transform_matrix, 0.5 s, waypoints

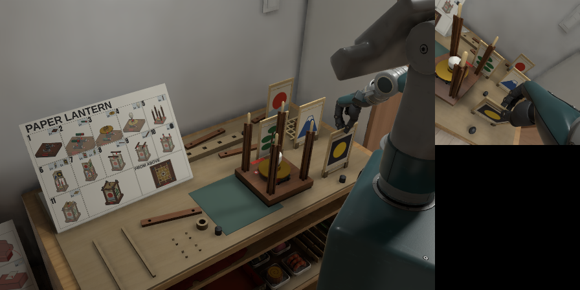R 282 -627 178, 0 0 -100, 91 -41 0, 0, tips 15 40 125, 24 55 126, 6 55 126, -10 40 64, -21 39 58. Base. Camera 28 486 881, 43 -69 -58, -85 -53 0
matrix: 0.410 0.912 0.000 0.282 0.912 -0.410 0.003 -0.627 0.003 -0.001 -1.000 0.178; gripper: 0.000; thumb: 0.015 0.040 0.125; index: 0.024 0.055 0.126; middle: 0.006 0.055 0.126; ring: -0.010 0.040 0.064; little: -0.021 0.039 0.058
base: 0.000 0.000 0.000

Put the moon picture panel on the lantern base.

matrix: 0.418 0.909 0.004 0.280 0.909 -0.418 0.005 -0.605 0.006 0.001 -1.000 0.228; thumb: 0.016 0.056 0.119; index: 0.022 0.048 0.123; middle: 0.006 0.047 0.122; ring: -0.009 0.040 0.058; little: -0.021 0.040 0.053
